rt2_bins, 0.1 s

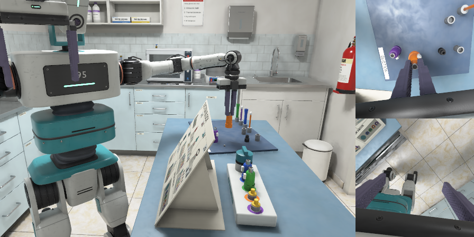R 345 -140 405, 0 0 -100, 0 -100 0, 128. L 236 659 159, 0 1 -100, 47 88 1, 14. Base. Camera 1002 -264 495, -75 59 -30, 62 79 1

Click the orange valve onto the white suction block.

0 128 128 128 128 128 128 0 137 116 130 128 128 141 255 128 128 128
